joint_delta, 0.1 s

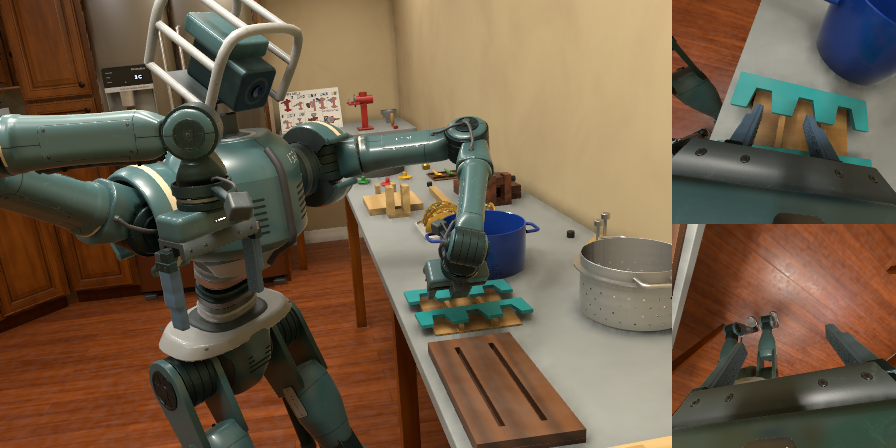R joints -7 120 29 124 -55 89 -137, 320 -302 258, 0 -1 -100, 0 -100 1, 110. L joints 97 33 -120 104 -74 106 -159, 330 250 47, -49 52 -70, 73 69 0, 57. Torso joints 409. Base. Camera 860 -709 543, -61 73 -29, 78 62 -10

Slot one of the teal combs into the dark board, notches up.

L485520487521476482506500
